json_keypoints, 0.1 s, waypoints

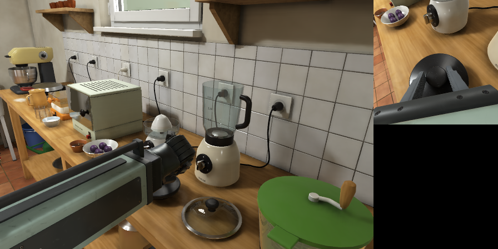R 646 -246 922, 64 29 -71, 41 -91 -1, 51. Camera -91 -348 1396, 93 2 -36, 2 -100 2
{"arm": {"points": [569.2, -280.3, 1007.4, 631.3, -213.2, 922.0, 660.1, -277.8, 921.6]}}

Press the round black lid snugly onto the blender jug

{"arm": {"points": [568.5, -278.9, 1032.5, 633.7, -217.7, 946.9, 657.9, -273.4, 947.0]}}
